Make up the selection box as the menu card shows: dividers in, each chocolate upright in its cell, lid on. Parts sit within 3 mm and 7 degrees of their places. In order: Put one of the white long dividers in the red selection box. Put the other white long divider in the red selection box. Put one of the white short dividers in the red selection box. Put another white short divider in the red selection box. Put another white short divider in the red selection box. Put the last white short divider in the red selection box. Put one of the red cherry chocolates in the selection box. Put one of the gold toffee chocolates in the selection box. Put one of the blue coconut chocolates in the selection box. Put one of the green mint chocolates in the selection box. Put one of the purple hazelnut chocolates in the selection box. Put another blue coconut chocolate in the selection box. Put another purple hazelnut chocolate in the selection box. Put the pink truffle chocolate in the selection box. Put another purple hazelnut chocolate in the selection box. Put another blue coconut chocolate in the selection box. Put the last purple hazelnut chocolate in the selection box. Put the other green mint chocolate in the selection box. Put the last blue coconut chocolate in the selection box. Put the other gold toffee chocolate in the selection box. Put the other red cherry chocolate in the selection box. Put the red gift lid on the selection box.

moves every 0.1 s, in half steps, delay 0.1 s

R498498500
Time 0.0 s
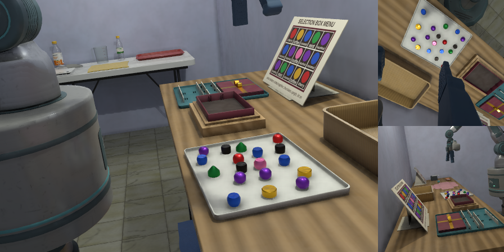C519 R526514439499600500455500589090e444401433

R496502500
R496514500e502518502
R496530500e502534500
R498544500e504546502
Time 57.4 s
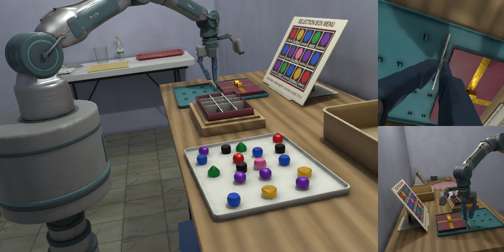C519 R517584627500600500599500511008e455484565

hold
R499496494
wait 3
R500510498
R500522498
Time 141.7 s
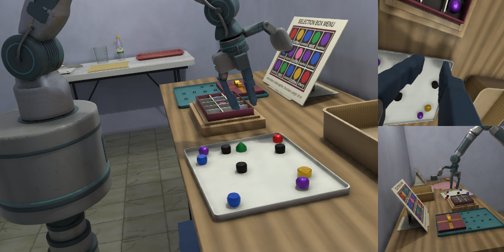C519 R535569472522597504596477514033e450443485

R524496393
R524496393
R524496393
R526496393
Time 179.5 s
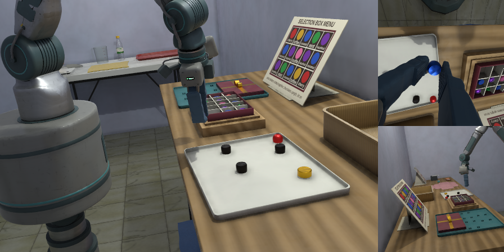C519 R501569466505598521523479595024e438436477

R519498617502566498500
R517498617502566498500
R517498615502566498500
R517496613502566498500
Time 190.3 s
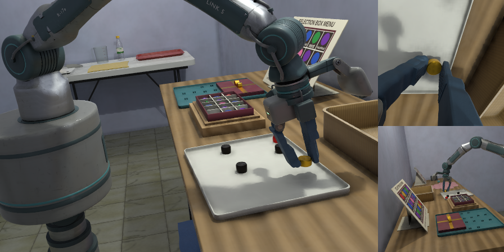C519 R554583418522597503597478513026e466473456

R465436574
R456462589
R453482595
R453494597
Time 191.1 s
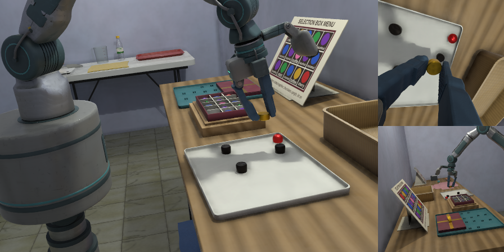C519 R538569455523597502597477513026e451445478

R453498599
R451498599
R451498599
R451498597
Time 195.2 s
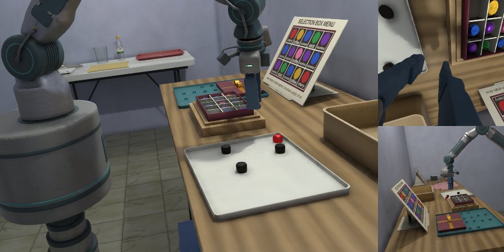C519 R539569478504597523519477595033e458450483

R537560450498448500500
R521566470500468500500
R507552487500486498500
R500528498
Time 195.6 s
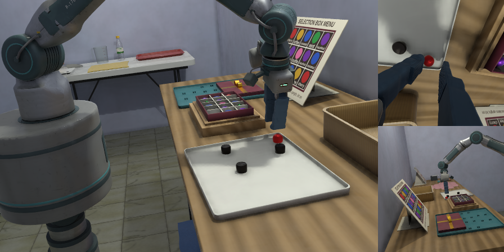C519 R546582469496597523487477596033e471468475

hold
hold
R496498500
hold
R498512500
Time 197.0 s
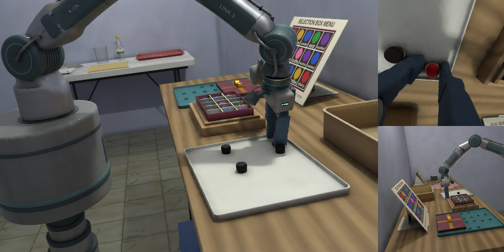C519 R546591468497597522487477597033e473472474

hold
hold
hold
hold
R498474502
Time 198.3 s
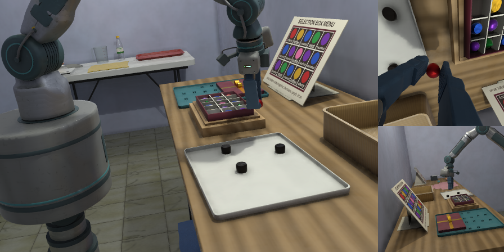C519 R536569480509597521536477590025e457450482

R442498562500578502500
R440498562500580500500
R440498562500580500500
R440498560500576500500
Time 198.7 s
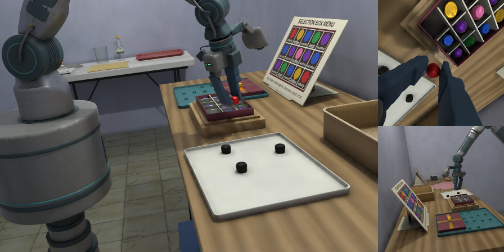C519 R524569493519597513580477556025e446439491

R445502556500572500500
R460516540500552500500
R476530522502530502500
R489524509502512502500
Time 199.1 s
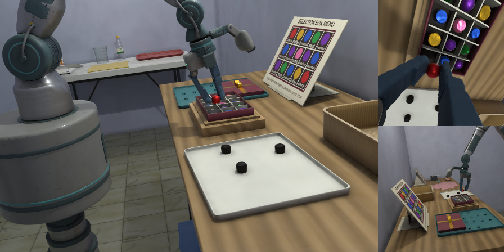C519 R514572503522597503596477515025e440435500

R494508503
hold
hold
R500504502
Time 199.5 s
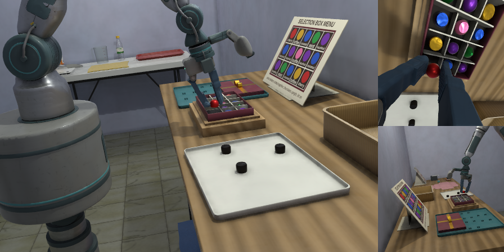C519 R514574504522597503596478514025e441435500

R500512502
R498514502500502500500
R496510502
R496506502
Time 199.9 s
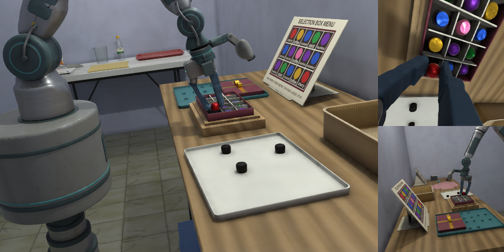C519 R514576504522598503597478513025e443436500

R498502500500500498510
R498498500500500498503
hold
hold
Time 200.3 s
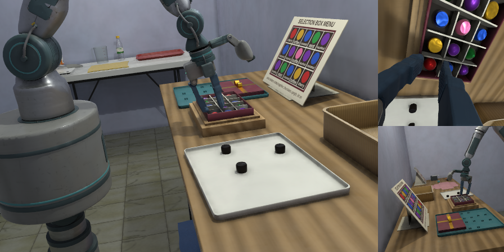C519 R514577504523597503596477513029e443437500

hold
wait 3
R498474502
R501454510
R510450541500500500500
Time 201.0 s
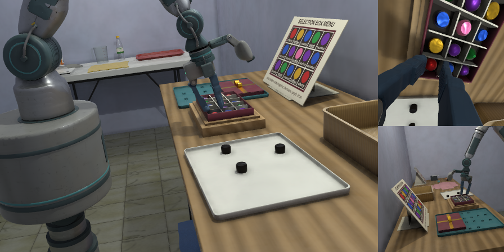C519 R514576504522597503597477513029e442436500

R520468576498500502500
R526484602
R529494608500500502500
R528496606
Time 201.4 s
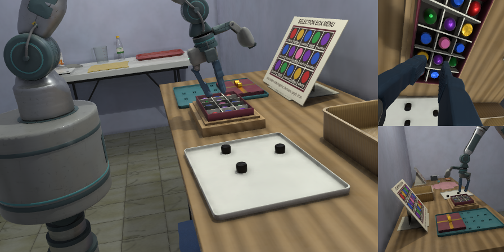C519 R519569520521598502597478513028e442436509

R528496606502500502500
R527498608
R529498608
R528498606500500500500
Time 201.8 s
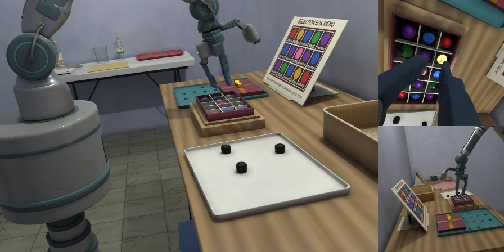C519 R525569540520598502597480513028e445440517

R528496606500500502500
R528498606
R528498606502500502500
R528498606
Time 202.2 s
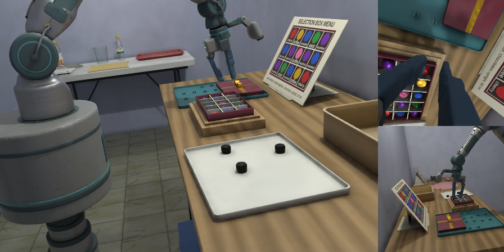C519 R531569562519598501597481512028e450447528

R528496606
R528496604502500500500
R528498604
R530500604502502502500
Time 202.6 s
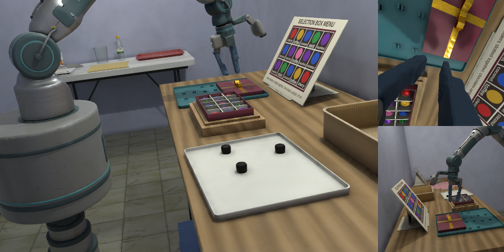C519 R539569587518598502598482512028e457461542

R528506602
R525528590
R519552572
R512560543
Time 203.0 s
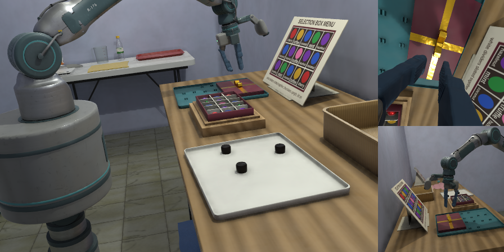C519 R545573607516599501598484511028e462480554

R506550518
R500524502
R498506498
R500496496500500500500
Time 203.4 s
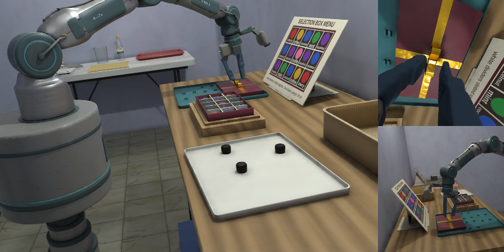C519 R546582611517599502598483511028e464485556

R500498496
hold
hold
hold
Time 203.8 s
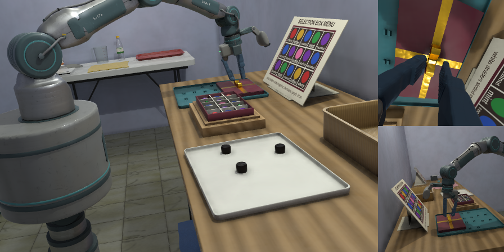C519 R546582611516599501598483511028e464486556

R498496496
R499496494
hold
hold
hold
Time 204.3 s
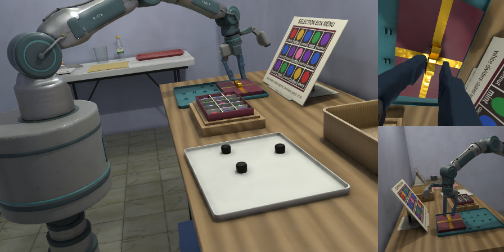C519 R546582610516599502598483511028e464485555

R494506501
R490518501
R490524499
R494520499
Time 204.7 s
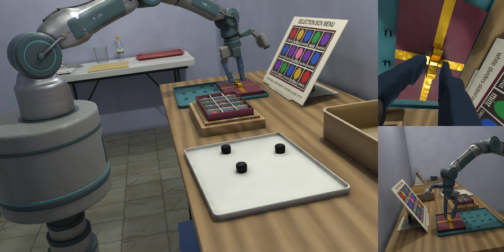C519 R545584611517599502598483511028e464486556

R496518498
R496514498
R498508496
R498500496500500500472
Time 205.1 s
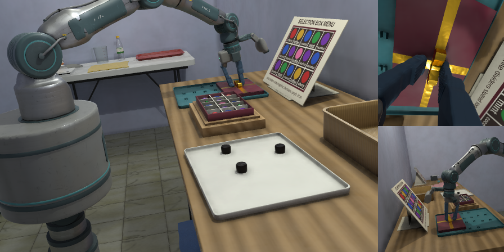C519 R545588611517599502598483511028e464487556

hold
hold
hold
hold
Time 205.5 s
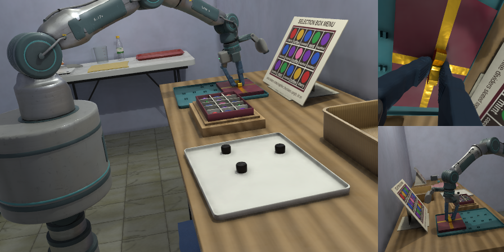C519 R545588611517599501598483511019e464487556

hold
R498474498
R498446496
R494414482502500500500
R488404463
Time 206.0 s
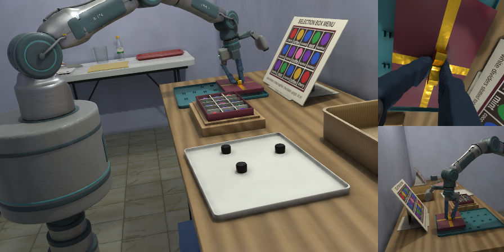C519 R545584611517599501598483511019e463485556

R481418433
R475448410500500500500
R471476392
R469488388500500500500
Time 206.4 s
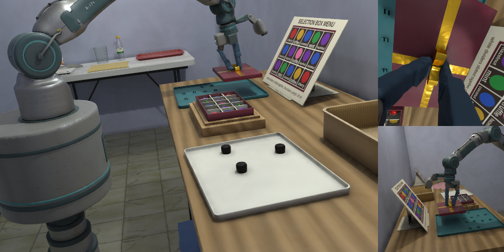C519 R541569599517598503598482511019e458467547

R467496387500498500500
R467498389500498498500
R467498389
R469496388500500500500
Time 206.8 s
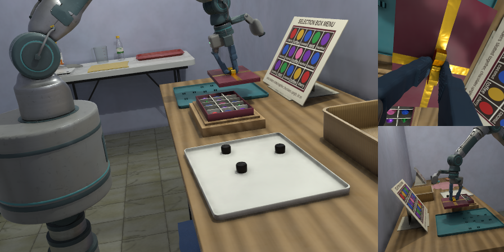C519 R535568576519598504597481512019e452452534

R469496387500500500500
R469496387
R467496389500500498500
R467498391
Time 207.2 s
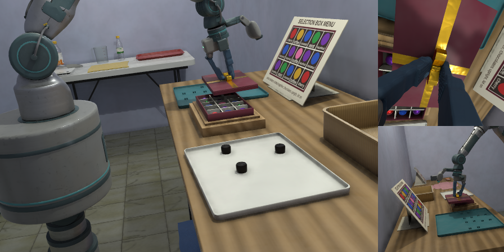C519 R528567553519598505597480512019e447443522

R467498391500500500500
R470500396500500500500
R476510422
R485520453
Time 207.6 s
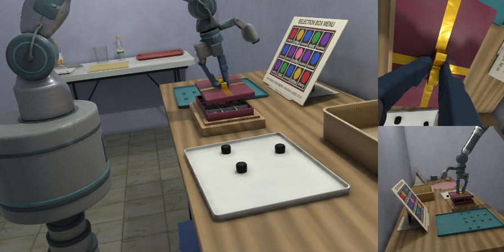C519 R521568528521598506597479512019e442437509

R494518480
hold
hold
hold
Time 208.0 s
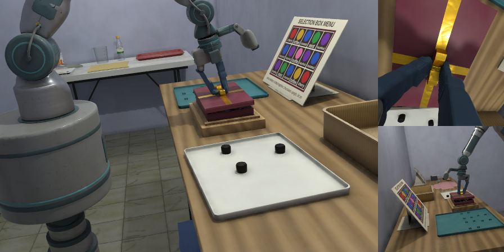C519 R520571524520598505597479512019e444437509

hold
hold
R498498504
hold
hold
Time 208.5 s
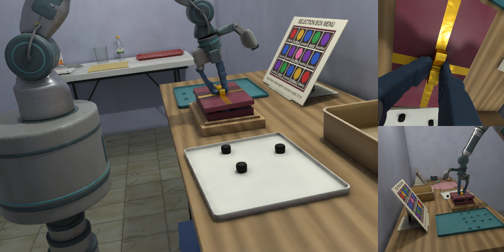C519 R520571524520598505597479512019e443437509

hold
R496500498502498496500
R496504496501498494500
R496506498
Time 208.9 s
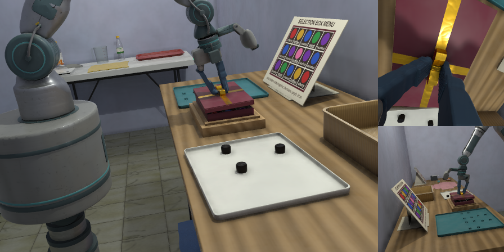C519 R520571524521598506597478513019e443437509

R498506500
R498506502
R498504502
R500500504
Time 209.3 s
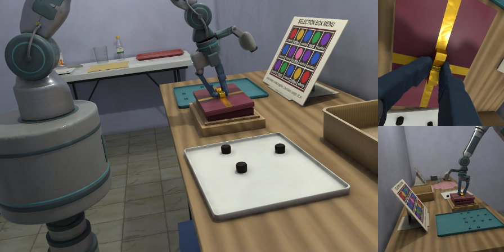C519 R520573524523597506596477513019e444438509

R503500508
R503500506
R500502502496500504500
R498504502497500506500
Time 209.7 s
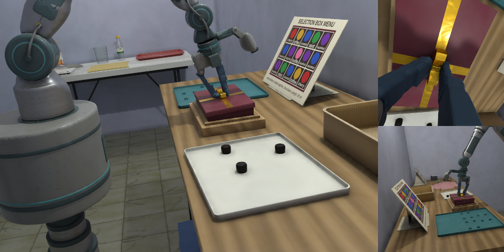C519 R520574525522597506596477513019e445439510

R498506502495500507500
R498508500
R496510500
R496512498
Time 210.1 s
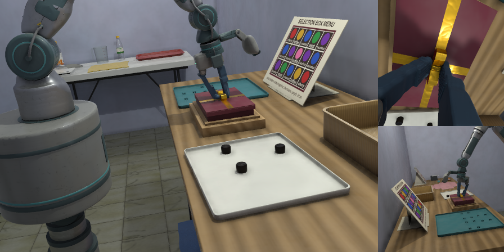C519 R521576525518598503597481514019e448441511

R496510498
R496508498
hold
hold
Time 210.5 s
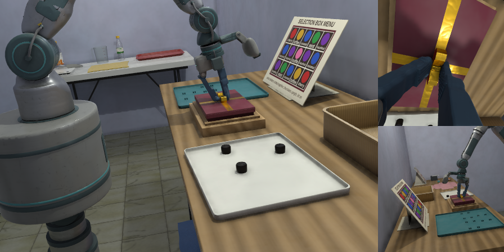C519 R521577525518598503597482514019e448441511

R496504498
R496502498500500498511
hold
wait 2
R494500499
